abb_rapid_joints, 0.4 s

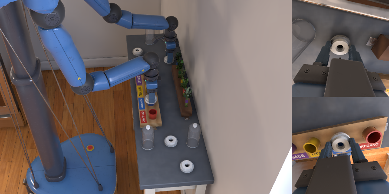R joints -22 6 92 0 -97 22, 448 -70 922, 1 0 -100, 0 -100 0, 50. L joints 7 29 50 0 -78 -7, 585 281 874, 0 0 -100, 1 -100 0, 49. Torso joints 835. Base. Camera 309 -1296 2147, 7 71 -71, 100 -9 0
T_ROB_R: MoveAbsJ [-21.7,5.8,91.6,-0.2,-96.7,21.8], vmax, fine, tool0;
T_ROB_R: g_MoveTo 49.5;
T_ROB_L: MoveAbsJ [7.3,28.6,49.8,-0.1,-78.4,-6.9], vmax, fine, tool0;
T_ROB_L: g_MoveTo 49.4;
Set_torso [834.5];
Set_base [0.0,0.0,0.0];

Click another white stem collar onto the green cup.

T_ROB_R: MoveAbsJ [-21.7,5.6,92.2,-0.1,-97.1,21.8], vmax, fine, tool0;
T_ROB_R: g_MoveTo 66.3;
T_ROB_L: MoveAbsJ [7.2,27.7,52.3,-0.1,-80.0,-6.8], vmax, fine, tool0;
T_ROB_L: g_MoveTo 38.2;
Set_base [0.1,0.1,0.0];
